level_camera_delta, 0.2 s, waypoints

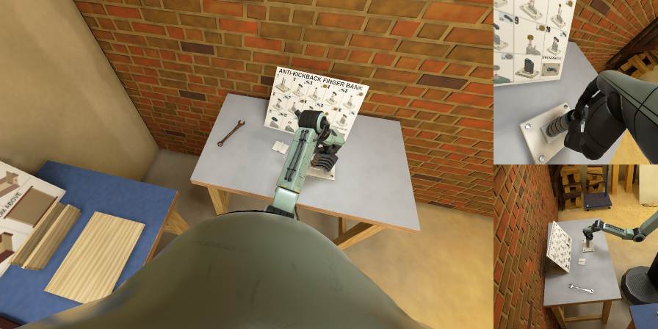R 317 727 527, -1 100 -1, 95 1 30, 9, tips 22 37 128, 24 75 130, 8 53 77, -13 51 68. Base. Camera 1709, 0 85 53, 100 0 0

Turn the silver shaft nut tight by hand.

R501500501501463500499t500500500i500501500m500499505r500499505 B500500500
